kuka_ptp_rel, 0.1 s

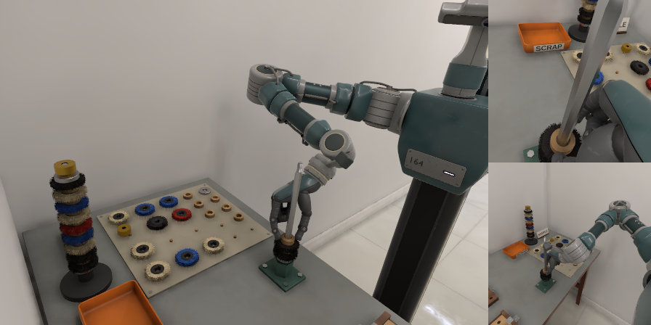R joints 100 52 -112 137 -140 83 -38, 470 -109 107, 26 33 -91, 77 -64 -1, 17, tips 14 24 124, 15 69 126, 6 44 68, -10 42 60, -22 40 55. Torso joints 596. Base. Camera 922 235 535, -60 -68 -43, -77 64 8

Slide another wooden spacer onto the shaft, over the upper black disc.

PTP_REL {A1 0.42, A2 2.28, A3 -0.29, A4 1.20, A5 -0.27, A6 -0.44, A7 -1.05}
GRIP(24.2)
SET_thumb({thumb_x 0.9, thumb_y -4.8, thumb_z -0.1})
SET_index({index_x 0.1, index_y 3.7, index_z 0.0})
SET_middle({middle_x 0.0, middle_y 0.0, middle_z 1.9})
SET_ring({ring_x -0.7, ring_y 0.6, ring_z 1.1})
SET_little({little_x -1.0, little_y 0.0, little_z 1.3})
